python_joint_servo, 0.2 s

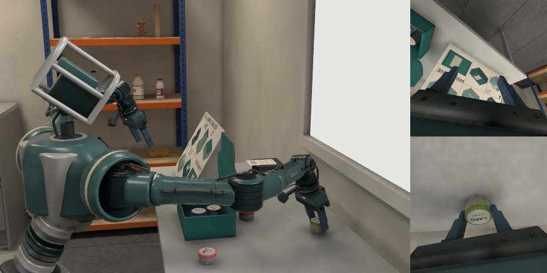R joints 88 51 -88 64 78 -73 34, 624 -433 829, 33 -11 -94, 33 94 0, 50. L joints 112 55 -78 121 -85 96 -120, 418 194 1021, 41 -6 -91, 14 99 0, 85. Torso joints 258. Base. Camera -545 -1191 1414, 66 72 -22, 74 -68 -1
right.servo_j([1.533, 0.894, -1.532, 1.124, 1.354, -1.271, 0.595])
right.gripper.move(0.050)
left.servo_j([1.952, 0.953, -1.361, 2.113, -1.475, 1.678, -2.098])
left.gripper.move(0.085)
torso.move(0.258)
base.move(0.000, 0.000, 0.000)

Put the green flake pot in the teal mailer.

right.servo_j([1.582, 0.967, -1.506, 1.235, 1.363, -1.345, 0.588])
right.gripper.move(0.040)
left.servo_j([1.952, 0.953, -1.361, 2.114, -1.475, 1.679, -2.097])
